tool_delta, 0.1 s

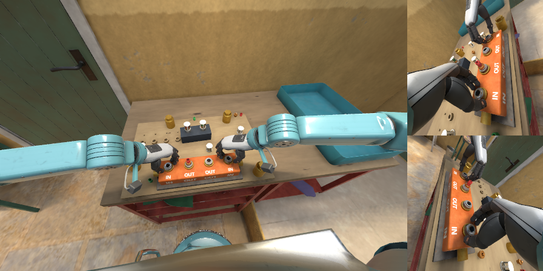R 94 451 255, 0 100 0, -89 0 46, 37, tips 15 20 124, 24 73 125, 7 72 125. L -131 451 224, 0 100 0, -69 0 -73, 36, tips 15 -21 125, 24 -72 125, 6 -72 125. Base. Head -8 51. Camera 536, 0 78 63, 100 0 0

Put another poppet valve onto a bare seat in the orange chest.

R500500494500500500499t501501500i500499500m500501500 L500500494500500500501t500501500i500500500m500499500 B500500500 E500500
